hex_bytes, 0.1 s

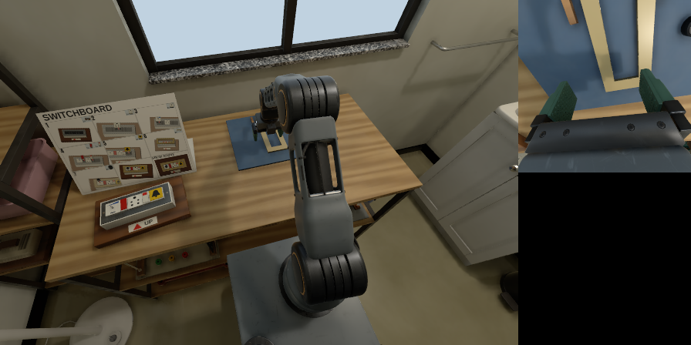R 34 636 633, -3 99 12, 98 0 22, 94. Base. Camera 713, 0 82 57, 100 0 0

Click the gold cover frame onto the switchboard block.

8208538387FF8157F700D800800800
